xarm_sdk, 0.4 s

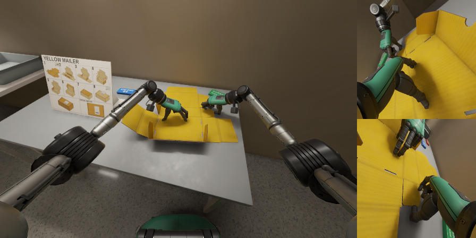R 669 -186 783, 19 10 -98, 42 89 17, 29, tips 14 15 108, 16 75 107, 6 44 74, -10 40 66, -22 39 60. L 596 17 793, 2 -5 -100, -1 100 -5, 96, tips 15 19 119, 24 -106 124, 7 -103 125, -10 -40 66, -21 -39 59. Base. Head 0 38. Camera 148 -1 1270, 69 0 -73, 0 -100 0
right.set_servo_cartesian([668.9, -186.0, 782.8, 170.3, 7.2, 153.7])
right.set_gripper_position(260)
right.move_thumb(13.9, 15.0, 108.0)
right.move_index(16.3, 74.7, 107.2)
right.move_middle(6.3, 44.0, 74.0)
right.move_ring(-9.9, 40.4, 66.2)
right.move_little(-21.5, 38.9, 59.8)
left.set_servo_cartesian([595.6, 17.4, 793.4, -176.9, 1.3, -179.6])
left.set_gripper_position(850)
left.move_thumb(15.0, 18.6, 119.2)
left.move_index(23.7, -106.1, 124.0)
left.move_middle(6.9, -102.8, 124.8)
left.move_ring(-9.7, -40.3, 65.9)
left.move_little(-21.5, -39.3, 59.4)
base.move(0.0, 0.0, 0.0)
head.move(0.0, 38.0)

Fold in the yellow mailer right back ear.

right.set_servo_cartesian([671.3, -165.1, 818.8, 169.7, 6.9, 153.6])
right.set_gripper_position(182)
right.move_thumb(20.6, 23.4, 104.7)
right.move_index(16.1, 74.8, 107.3)
right.move_middle(6.3, 43.8, 73.3)
right.move_little(-20.5, 38.9, 59.6)
left.set_servo_cartesian([593.3, 22.4, 776.3, -179.9, 0.1, -180.0])
left.set_gripper_position(825)
left.move_thumb(14.1, 15.6, 120.3)
left.move_index(23.2, -106.2, 124.0)
left.move_middle(8.0, -97.4, 127.8)
left.move_ring(-9.8, -39.6, 65.9)
left.move_little(-21.4, -39.3, 59.4)
